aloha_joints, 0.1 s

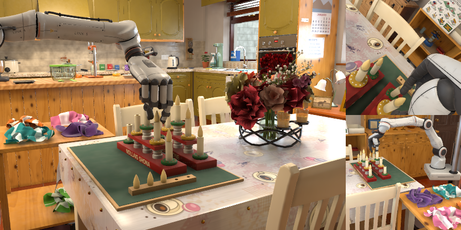R joints -24 32 63 -64 94 53, 732 173 948, -1 1 -100, 62 -78 -2, 24, tips 21 35 177, 22 98 178, 9 62 105, -14 57 94, -30 56 85. Torso joints 333. Camera 695 -863 1136, 8 98 -18, 100 -9 -1
[-0.426, 0.553, 1.091, -1.115, 1.640, 0.921, 0.17, 0.021, 0.035, 0.177, 0.022, 0.098, 0.178, 0.009, 0.062, 0.105, -0.014, 0.057, 0.094, -0.030, 0.056, 0.085, 0.333]

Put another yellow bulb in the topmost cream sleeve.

[-0.426, 0.554, 1.084, -1.118, 1.647, 0.914, 0.18, 0.022, 0.035, 0.177, 0.021, 0.098, 0.178, 0.008, 0.062, 0.105, -0.014, 0.058, 0.093, -0.030, 0.056, 0.084, 0.333]
